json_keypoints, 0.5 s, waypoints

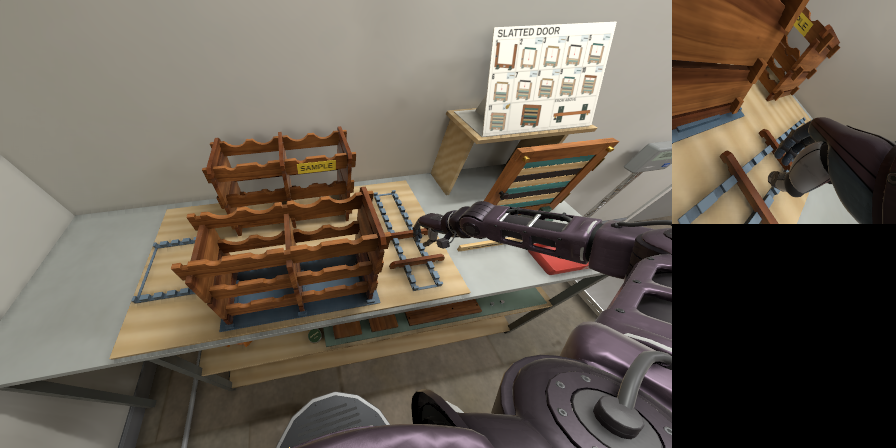R 466 -375 964, 0 1 -100, 98 21 0, 16, tips 13 25 104, 20 53 105, 5 54 105, -8 34 55, -18 33 50. Base. Head -15 49. Camera 125 -24 1524, 63 -17 -76, -26 -96 0
{"arm": {"points": [466.0, -376.6, 1083.9, 448.1, -378.9, 964.0, 483.2, -371.5, 963.9], "thumb": [12.7, 25.0, 104.2], "index": [19.6, 53.4, 105.0], "middle": [5.1, 53.6, 105.4], "ring": [-8.3, 34.1, 55.4], "little": [-18.1, 32.6, 50.3]}, "base": [0.0, 0.0, 0.000], "head": [-0.267, 0.859]}

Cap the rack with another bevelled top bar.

{"arm": {"points": [470.1, -398.7, 986.0, 452.7, -398.0, 865.9, 489.0, -401.3, 866.2], "thumb": [12.7, 24.7, 103.8], "index": [19.6, 53.5, 105.0], "middle": [5.1, 54.0, 104.9], "ring": [-8.3, 34.2, 55.8], "little": [-17.7, 32.7, 50.7]}, "base": [-0.1, -0.2, 0.000], "head": [-0.268, 0.859]}
